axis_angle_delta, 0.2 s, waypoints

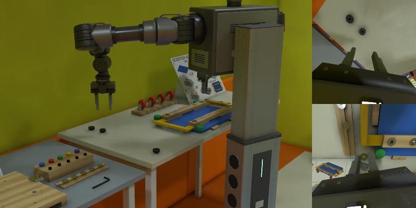R 590 -268 84, 1 0 -100, -56 83 -1, 23. L 410 460 142, 0 0 -100, -53 -85 0, 49. Base. Camera -1431 1272 727, 83 -49 -28, -51 -86 0

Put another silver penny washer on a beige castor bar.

right position: -3.0 6.1 1.0; rotation: -0.01 0.05 1.00 15.1; gripper: 1.5
left position: 0.1 0.0 0.0
base: 0.0 0.0 0.0
